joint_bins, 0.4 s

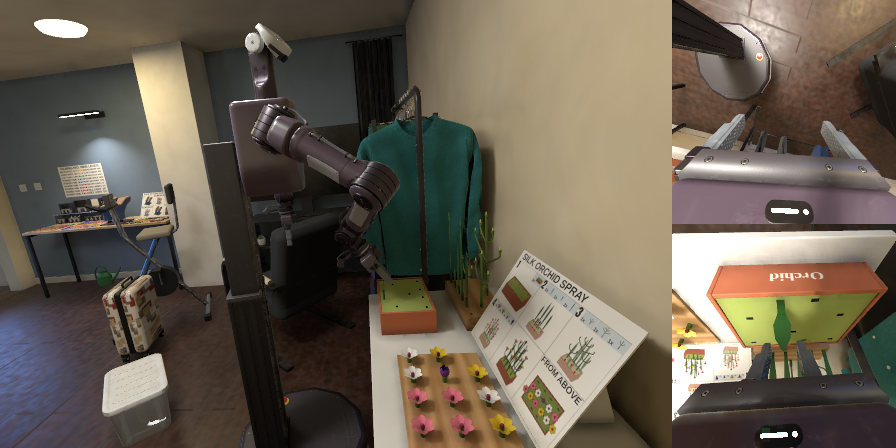R joints 55 34 -115 109 -22 -75 139, 373 -90 155, 59 -8 -80, 14 99 1, 36. L joints 50 120 -134 137 -11 -28 74, 45 365 210, 0 0 -100, 0 100 0, 110. Torso joints 924. Base. Camera 101 -1103 614, 11 97 -24, 99 -14 -10

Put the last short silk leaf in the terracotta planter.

179 135 111 115 130 190 103 82 128 129 127 128 129 128 127 255 128 128 128 128
